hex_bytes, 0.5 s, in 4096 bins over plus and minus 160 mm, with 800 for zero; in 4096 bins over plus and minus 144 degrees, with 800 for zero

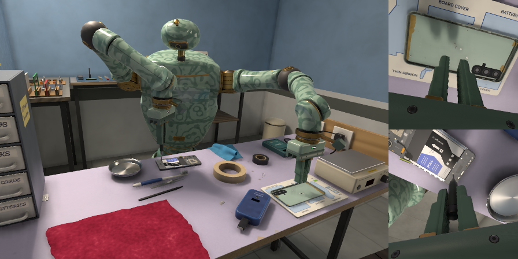R -100 323 769, -1 100 -1, -37 -1 -93, 11. L 345 367 624, 2 100 -7, -88 -1 -47, 12. Base. Camera 419, 2 34 94, 100 -5 0

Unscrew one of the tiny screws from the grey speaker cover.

7F880181D800800800FFF800800800800800800E3B800800800
